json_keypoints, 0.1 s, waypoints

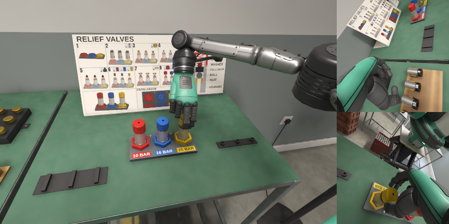R 474 -240 104, -1 1 -100, -95 32 1, 41, tips 15 18 124, 24 75 125, 6 75 126, -10 40 66, -21 39 59. L 521 360 153, 0 0 -100, -51 86 0, 13, tips 17 -27 107, 17 -67 108, 6 -43 74, -10 -41 66, -22 -40 59. Base. Head -22 31. Camera 150 -34 432, 71 -32 -63, -37 -93 6
{"right": {"points": [474.5, -240.5, 224.1, 502.8, -249.6, 103.8, 444.8, -229.7, 104.3], "thumb": [14.8, 18.3, 124.4], "index": [24.2, 74.7, 125.5], "middle": [5.9, 74.6, 125.5], "ring": [-9.6, 40.2, 65.9], "little": [-21.4, 38.9, 59.4]}, "left": {"points": [521.4, 360.5, 272.6, 512.7, 374.5, 152.6, 529.5, 345.9, 152.6], "thumb": [17.2, -27.0, 106.6], "index": [17.2, -67.0, 107.9], "middle": [6.3, -43.4, 73.8], "ring": [-9.6, -40.7, 65.7], "little": [-21.7, -39.6, 59.2]}, "base": [0.0, 0.0, 0.000], "head": [-0.380, 0.539]}

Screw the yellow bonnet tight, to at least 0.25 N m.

{"right": {"points": [474.9, -240.7, 223.5, 499.1, -248.7, 103.4, 449.8, -231.5, 103.7], "thumb": [14.8, 23.3, 124.4], "index": [23.2, 69.7, 125.5], "middle": [5.9, 69.6, 125.5], "little": [-21.2, 38.9, 59.6]}, "left": {"points": [522.1, 360.3, 272.3, 513.1, 374.6, 152.3, 530.3, 345.4, 152.3], "thumb": [17.1, -26.0, 106.6], "index": [17.0, -66.8, 107.9], "middle": [6.3, -43.6, 73.2], "ring": [-9.6, -40.8, 64.3], "little": [-21.5, -39.6, 59.3]}, "base": [0.0, 0.1, 0.000], "head": [-0.378, 0.539]}
